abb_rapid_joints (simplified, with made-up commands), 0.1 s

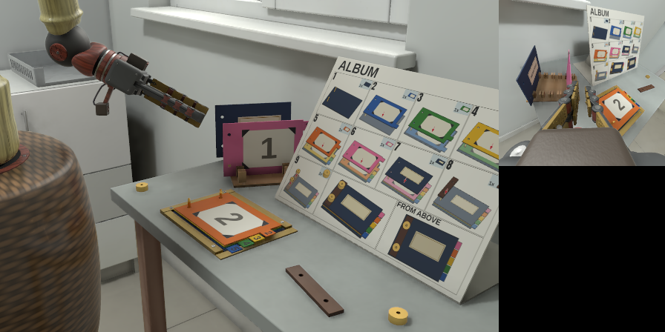R joints -41 5 51 113 91 -61 -27, 471 63 153, 63 -61 -48, -59 -78 22, 13. Torso joints 199. Base. Camera -108 -814 452, 59 72 -37, 77 -63 0
MoveAbsJ [-41.0,4.5,51.1,112.7,91.4,-60.8,-27.3], v10, fine, tool0;
g_MoveTo 13.0;
Set_torso [199.1];
Set_base [0.0,0.0,0.0];

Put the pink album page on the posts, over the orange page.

MoveAbsJ [-40.9,1.9,56.5,112.8,81.0,-63.9,-14.8], v300, fine, tool0;
